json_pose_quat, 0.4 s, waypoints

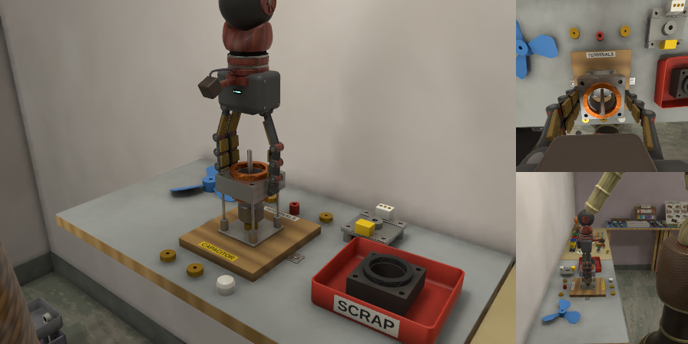R 578 165 120, -1 0 -100, 24 -97 0, 83. Camera 171 -415 422, 54 75 -38, 80 -59 -1
{"arm": {"position": [0.578, 0.165, 0.120], "rotation": [0.001, 0.993, 0.120, -0.003], "gripper": 0.083}}

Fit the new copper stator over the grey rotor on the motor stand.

{"arm": {"position": [0.577, 0.164, 0.088], "gripper": 0.070}}
